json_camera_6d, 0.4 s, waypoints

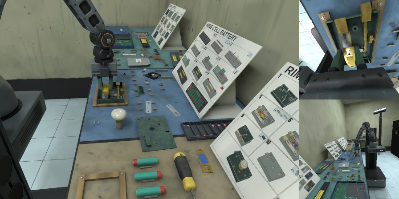R -177 -59 812, -4 86 51, 99 -4 15, 29. Base. Camera 1225, 4 -86 -51
{"arm": {"position": [-0.177, -0.059, 0.812], "rotation": [-0.153, -0.509, 0.847, 0.987, -0.042, 0.154], "gripper": 0.029}, "base": [0.000, 0.000, 0.000]}

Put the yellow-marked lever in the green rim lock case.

{"arm": {"position": [-0.184, -0.068, 0.830], "rotation": [-0.153, -0.509, 0.847, 0.987, -0.042, 0.153], "gripper": 0.000}, "base": [0.000, 0.000, -0.001]}
